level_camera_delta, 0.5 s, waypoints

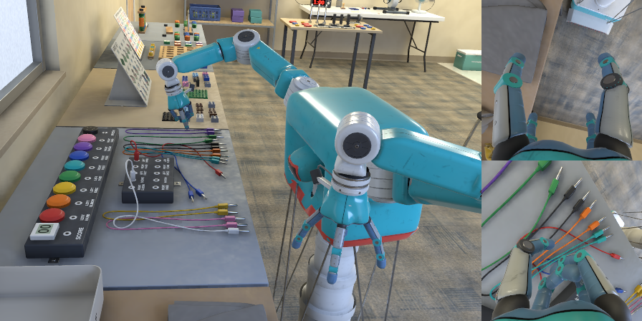R -158 621 1665, 32 94 6, 17 1 -99, 25, tips 0 -23 123, -12 0 96, 0 15 123, 17 0 76. L 199 481 705, 0 100 0, 31 0 95, 126, tips 0 73 123, 73 0 123, 0 -73 123, -73 0 123. Base. Camera 1506, 3 41 91, 100 -6 0

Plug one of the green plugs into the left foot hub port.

R525535622504506463501t500500500i494500488m500500500r500500504 L500500500 B500500500
